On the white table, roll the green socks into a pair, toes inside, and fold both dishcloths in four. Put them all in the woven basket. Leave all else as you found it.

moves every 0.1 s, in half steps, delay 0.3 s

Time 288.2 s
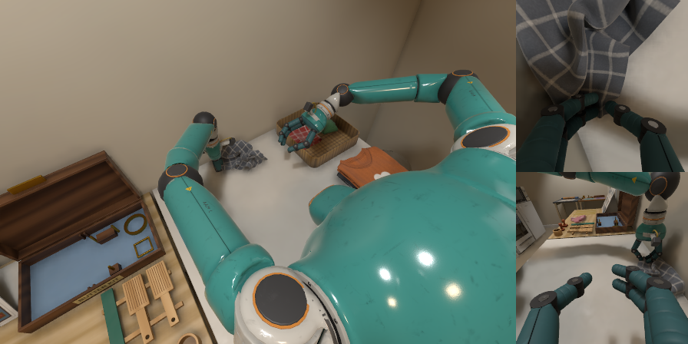C552 R514643391422541452447500585027t500477646i512522647m488522646e630606398 L449679402498600509526509404006t500511644i512488646m488489647e452603324

Lt500497501i500505500m500506500
Lt500502501i500506500m500506500
Li500507499m500506499
Lt500499500m500503499
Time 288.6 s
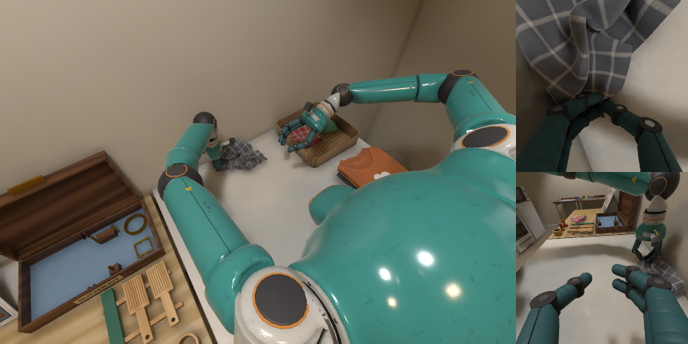C552 R514643391422541452447500585027t500477646i512522647m488522646e630606398 L449679402498600509526509404000t500509645i512491647m488493647e452603324

Lt500493498i500507497m500507497
Lt500487495i500511495m500511495
Lt500483493i500514493m500514493
hold
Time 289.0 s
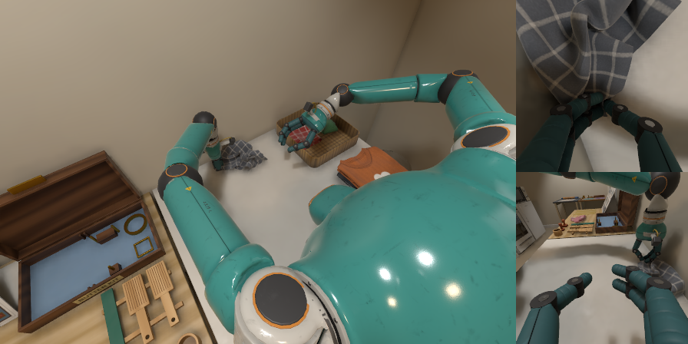C552 R514643391422541452447500585027t500477646i512522647m488522646e630606398 L449679402498600509526509404000t500509645i512494648m488496647e452603324

Li500514493
Lt500484492
hold
L500508497
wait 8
L501478498491500498500
L502448497485500496500
L505424497488500496500
L509414489492500497500
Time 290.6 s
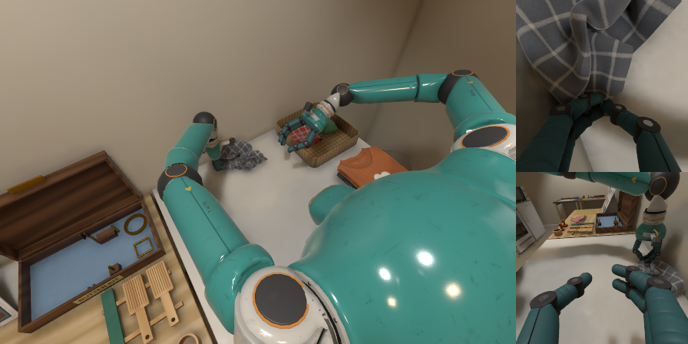C552 R514644391423541452447500585027t500477646i512522647m488522646e630606398 L449678402498600506526507404000t500509645i512494648m488497647e453602325

L510402485
R500502500 L512398481
L514396478
L518398474
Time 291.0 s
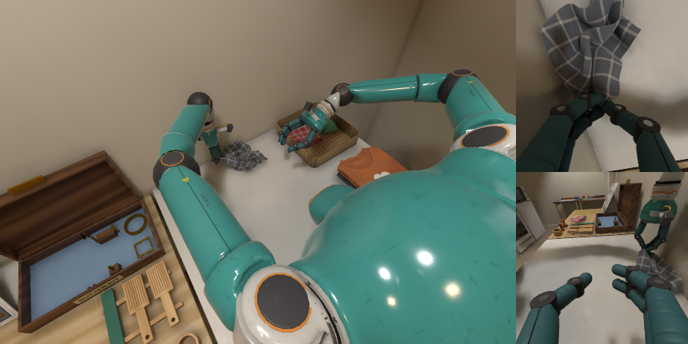C552 R514643391422541452447500585027t500477646i512522647m488522646e630606398 L451659400500600501526501403000t500509645i512494648m488497647e451592325

L521398470498498499500
L522400466e486438476
L526402464
L528404461
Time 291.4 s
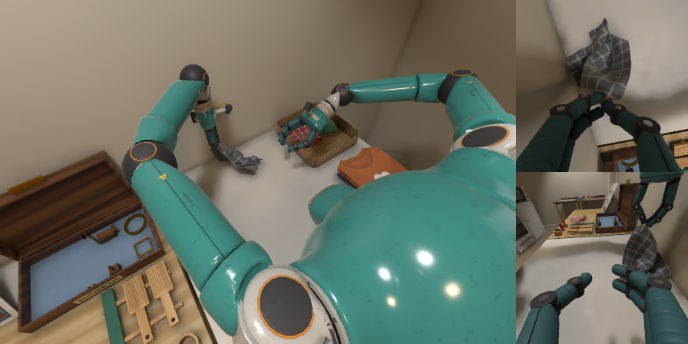C552 R514643391422541452447500585027t500477646i512522647m488522646e630606398 L455635394500600501527501404000t500509645i512494648m488497647e445579319

L530408455498496499500
L534412450498494499500
L540420442498492499500
L542432436498492499500
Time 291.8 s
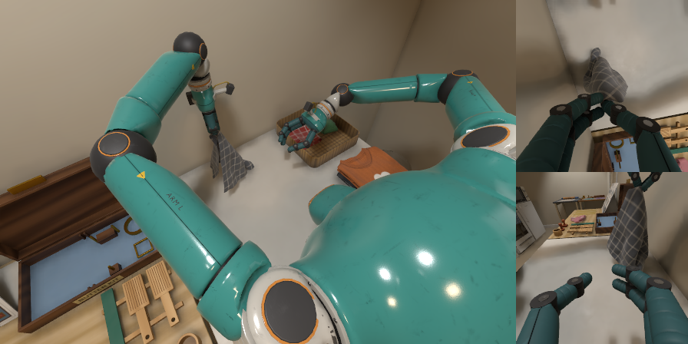C552 R514643391422541452447500585027t500477646i512522647m488522646e630606398 L461614385500600501528501404000t500509645i512494648m488497647e442566313

L545450433498490499500
L546470435498486499500
L539490444497488500500e491480473
L529508457498492499500
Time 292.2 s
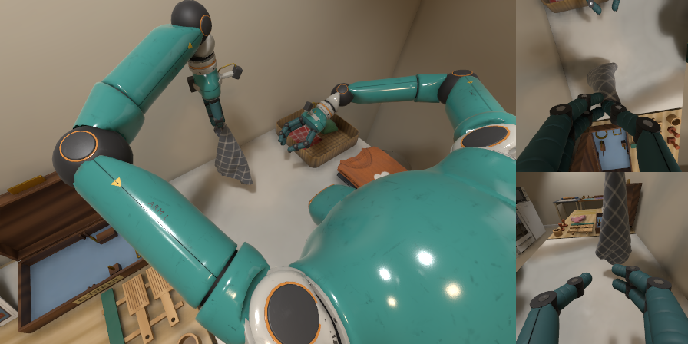C552 R514643391422541452447500585027t500477646i512522647m488522646e630606398 L470599371500600501534501406000t500509645i512494648m488497647e439558305

L522516469498496499500
L514518478498498499500
L507512488498498499500
hold
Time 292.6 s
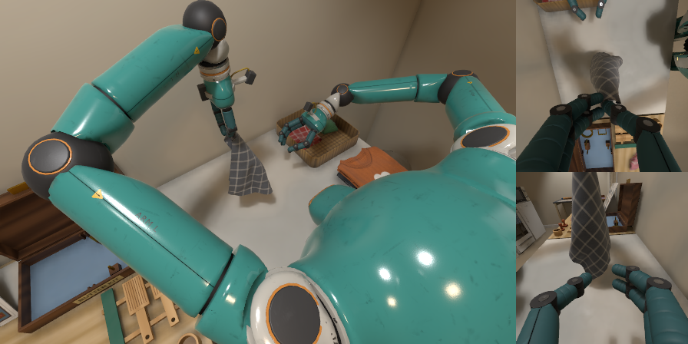C552 R514643391422541452447500585027t500477646i512522647m488522646e630606398 L477599361499600500540501408000t500509645i512494648m488497647e436556299

hold
hold
hold
hold
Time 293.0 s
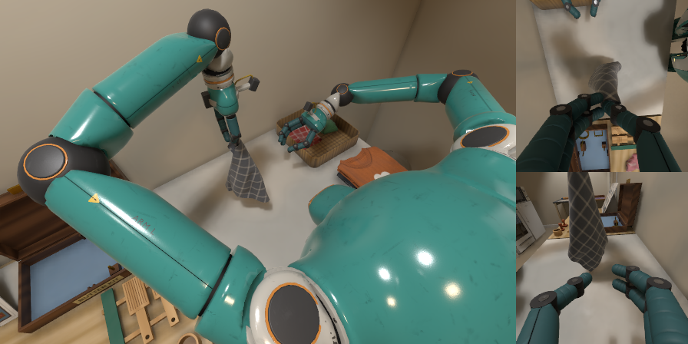C552 R514643391422541452447500585027t500477646i512522647m488522646e630606398 L478601359500600500541500409000t500509645i512494648m488497647e436556299

hold
hold
hold
hold
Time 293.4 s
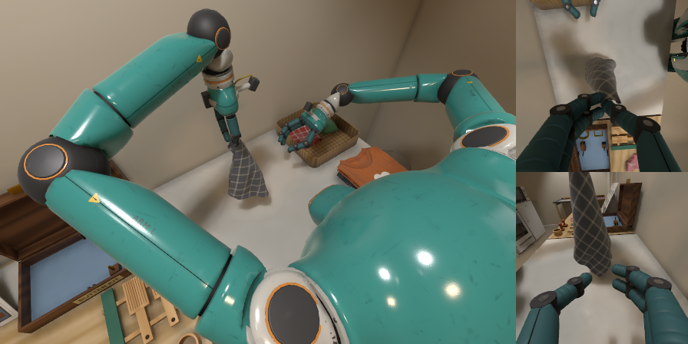C552 R514643391422541452447500585027t500477646i512522647m488522646e630606398 L478601359500600500541500409000t500509645i512494648m488497647e436556299

hold
hold
hold
hold
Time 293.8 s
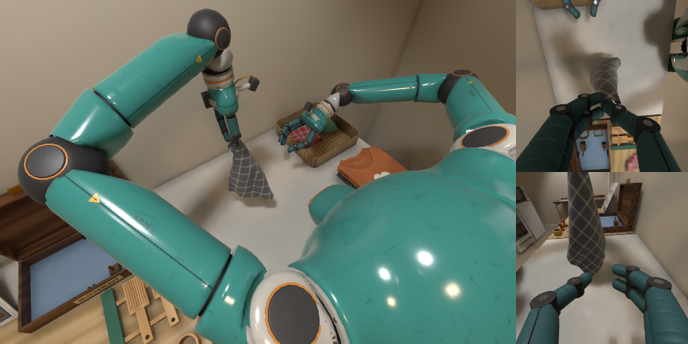C552 R514643391422541452447500585027t500477646i512522647m488522646e630606398 L478601359500600500541500409000t500509645i512494648m488497647e436556299

hold
hold
hold
hold
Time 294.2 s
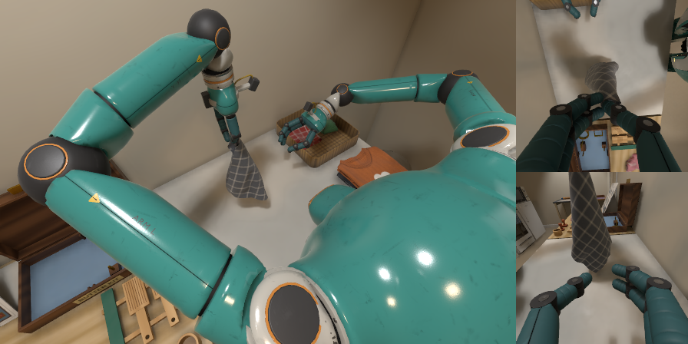C552 R514643391422541452447500585027t500477646i512522647m488522646e630606398 L478601359500600500541500409000t500509645i512494648m488497647e436556299

hold
hold
hold
hold
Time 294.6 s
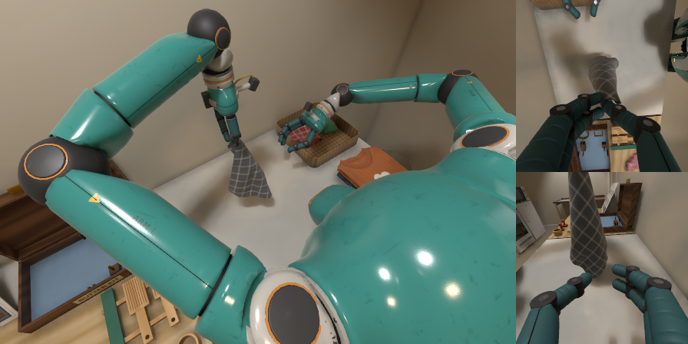C552 R514643391422541452447500585027t500477646i512522647m488522646e630606398 L478601359500600500541500409000t500509645i512494648m488497647e436556299

hold
hold
hold
hold
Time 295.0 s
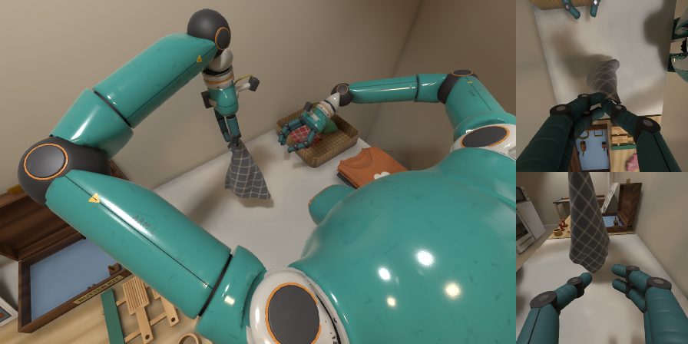C552 R514643391423541452447500585027t500477646i512522647m488522646e630606398 L478601359500600500541500409000t500509645i512494648m488497647e436556299

hold
hold
hold
hold
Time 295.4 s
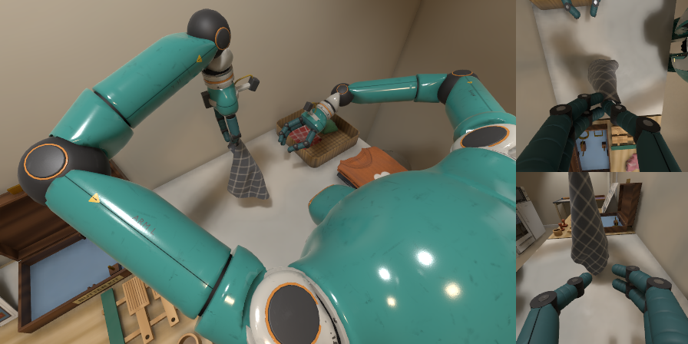C552 R514643391423541452447500585027t500477646i512522647m488522646e630606398 L478601359500600500541500409000t500509645i512494648m488497647e436556299

hold
hold
hold
hold
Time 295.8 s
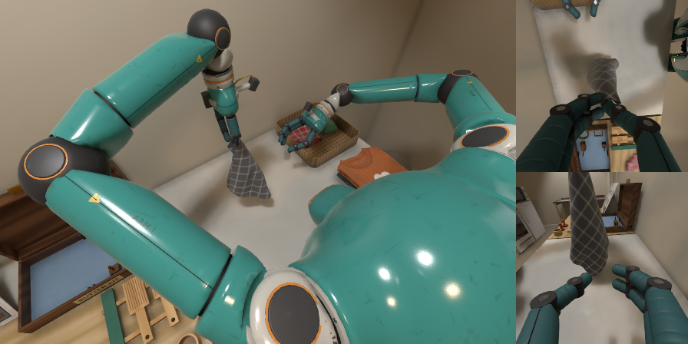C552 R514643391423541452447500585027t500477646i512522647m488522646e630606398 L478601359500600500541500409000t500509645i512494648m488497647e436556299

hold
hold
hold
hold
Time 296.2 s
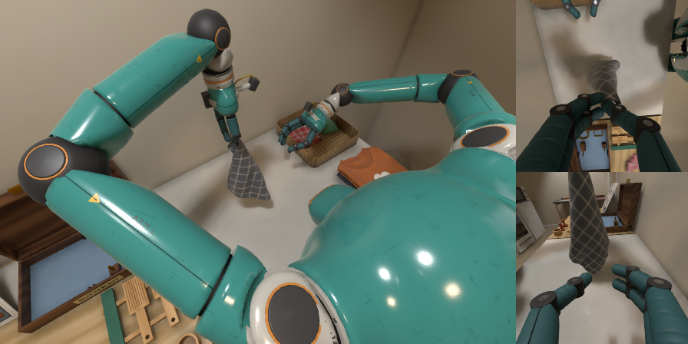C552 R514643391423541452447500585027t500477646i512522647m488522646e630606398 L478601359500600500541500409000t500509645i512494648m488497647e436556299

hold
hold
hold
hold
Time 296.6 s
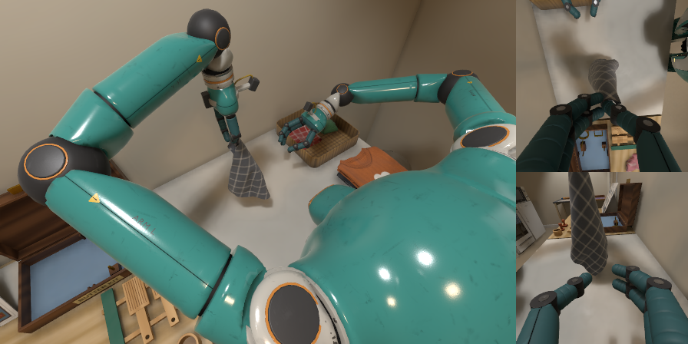C552 R514643391423541452447500585027t500477646i512522647m488522646e630606398 L478601359500600500541500409000t500509645i512494648m488497647e436556299

hold
hold
hold
hold
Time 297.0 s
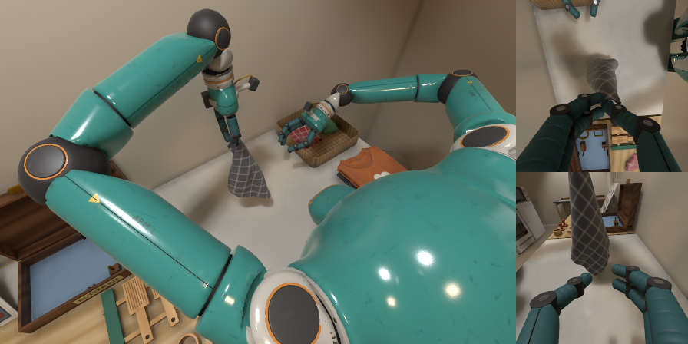C552 R514643391423541452447500585027t500477646i512522647m488522646e630606398 L478601359500600500541500409000t500509645i512494648m488497647e436556299

hold
hold
hold
hold
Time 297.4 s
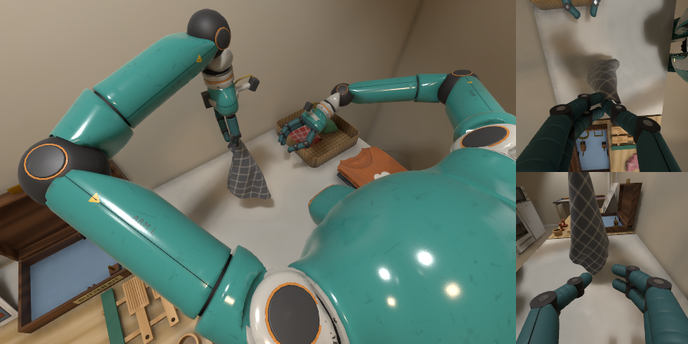C552 R514643391423541452447500585027t500477646i512522647m488522646e630606398 L478601359500600500541500409000t500509645i512494648m488497647e436556299

hold
hold
hold
hold
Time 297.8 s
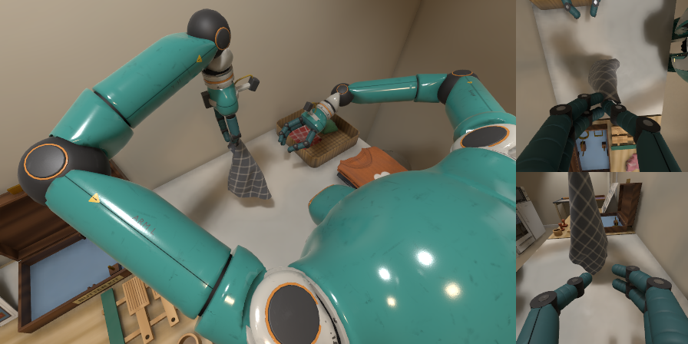C552 R514643391423541452447500585027t500477646i512522647m488522646e630606398 L478601359500600500541500409000t500509645i512494648m488497647e436556299

hold
hold
hold
hold
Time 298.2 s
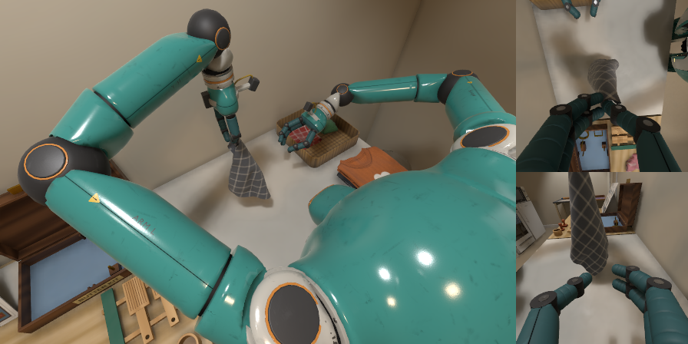C552 R514643391423541452447500585027t500477646i512522647m488522646e630606398 L478601359500600500541500409000t500509645i512494648m488497647e436556299

hold
hold
hold
hold
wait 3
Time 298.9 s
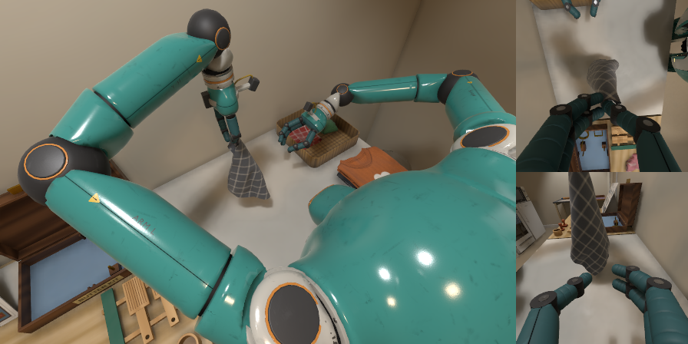C552 R514643391423541452447500585027t500477646i512522647m488522646e630606398 L478601359500600500541500409000t500509645i512494648m488497647e436556299

hold
hold
L500496500500478500500
L500492500500454500500
L500490500500438500500
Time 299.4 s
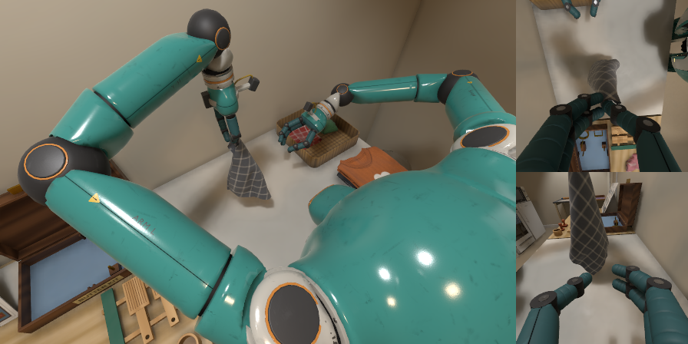C552 R514643391423541452447500585027t500477646i512522647m488522646e630606398 L478601359500600500541500409000t500509645i512494648m488497647e436556299

L500492500500432500500e507480495
L499492502500430500500e508478493
L500492500500428500500
L502492501500428500500
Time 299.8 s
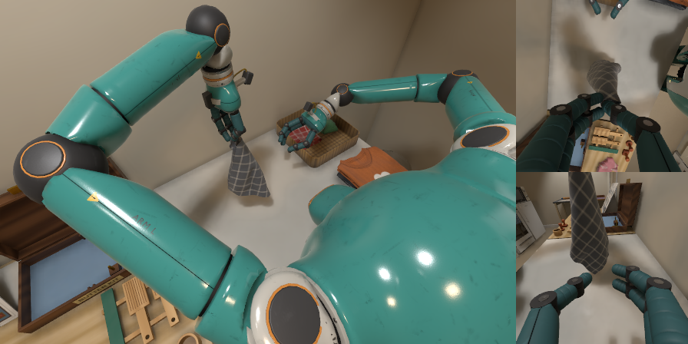C552 R514643391423541452447500585027t500477646i512522647m488522646e630606398 L478599359500600500575500434000t500509645i512494648m488497647e437553298

L500496500500430500500
L500496500499430502500
L500498500499428502500e506482492
L500500500500428500500
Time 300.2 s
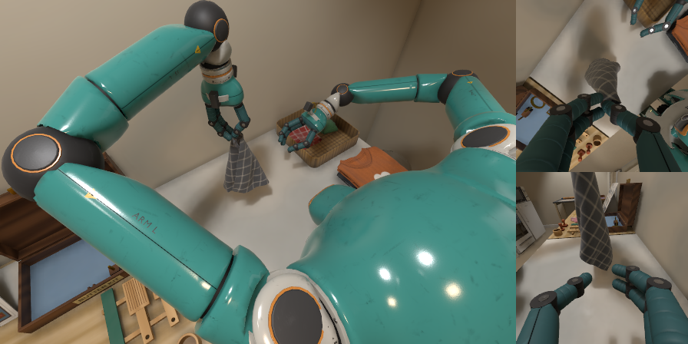C552 R514644391423541452447500585027t500477646i512522647m488522646e630606398 L478597359500600500599500483000t500509645i512494648m488497647e438550297

L500498500500430500500
L500500500500430500500
L500502500500428500500t500486493
L500504500500428500500e506484492
